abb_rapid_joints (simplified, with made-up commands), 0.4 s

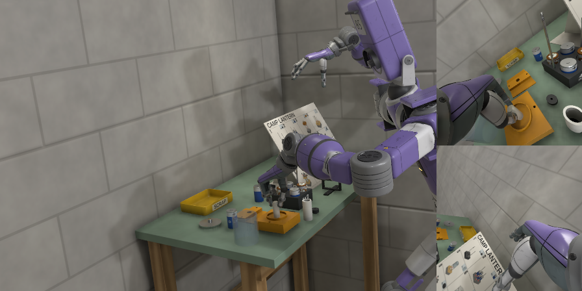R joints 112 117 -31 128 -72 73 -158, 321 -382 391, 34 0 -94, 94 0 34, 96, tips 15 -12 123, 21 106 124, 4 106 125, -13 107 122. L joints 104 48 -77 116 61 -64 35, 514 84 83, 0 0 -100, -82 58 0, 6, tips 16 -31 124, 17 -61 125, 7 -45 63, -11 -43 56. Torso joints 390. Base. Camera 593 1596 643, 5 -97 -23, -99 -3 -11
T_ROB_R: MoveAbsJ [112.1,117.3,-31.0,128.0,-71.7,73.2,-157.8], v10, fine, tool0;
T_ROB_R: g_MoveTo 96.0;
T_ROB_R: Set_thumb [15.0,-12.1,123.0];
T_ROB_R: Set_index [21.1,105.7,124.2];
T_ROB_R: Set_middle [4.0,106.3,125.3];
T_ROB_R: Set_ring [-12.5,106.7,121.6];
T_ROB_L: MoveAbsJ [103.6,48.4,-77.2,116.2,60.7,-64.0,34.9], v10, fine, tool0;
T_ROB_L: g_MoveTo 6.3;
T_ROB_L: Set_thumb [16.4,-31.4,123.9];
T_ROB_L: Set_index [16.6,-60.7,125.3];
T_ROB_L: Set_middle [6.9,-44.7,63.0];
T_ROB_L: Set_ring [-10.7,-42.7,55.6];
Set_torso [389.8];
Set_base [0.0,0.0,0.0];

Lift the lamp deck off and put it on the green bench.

T_ROB_R: Set_thumb [14.9,-12.0,123.1];
T_ROB_R: Set_index [21.1,105.6,124.3];
T_ROB_R: Set_ring [-12.6,106.7,121.6];
T_ROB_L: MoveAbsJ [102.6,48.3,-77.5,116.0,59.5,-63.3,35.0], v20, fine, tool0;
T_ROB_L: g_MoveTo 0.0;
T_ROB_L: Set_thumb [18.5,-48.1,118.2];
T_ROB_L: Set_index [18.1,-45.2,119.8];
T_ROB_L: Set_middle [6.8,-44.8,63.0];
T_ROB_L: Set_ring [-10.8,-42.8,55.6];
Set_base [-0.1,0.1,0.0];
